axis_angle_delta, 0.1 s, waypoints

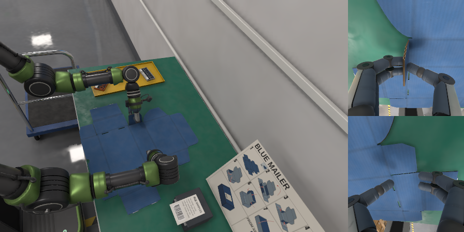R 606 -178 37, 0 13 -99, 0 -99 -13, 46, tips 0 -32 130, 12 31 131, -12 31 131. L 612 113 45, 0 0 -100, 0 -100 0, 0, tips 0 9 129, 12 -10 131, -12 -8 131. Base. Camera 403 -536 913, 36 53 -76, 91 -38 16

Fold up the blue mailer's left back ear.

right position: 0.0 0.0 -0.1; rotation: -0.62 -0.57 0.54 0.3; gripper: 4.6; thumb: 0.0 -0.1 0.0; index: 0.0 0.0 0.0; middle: 0.0 0.0 0.0
left position: -1.3 -1.1 2.6; rotation: -0.08 0.49 0.87 0.2; gripper: 0.8; thumb: 0.0 0.5 -0.1; index: 0.0 -0.6 -0.1; middle: 0.0 -0.7 -0.1
base: 0.0 0.0 0.0
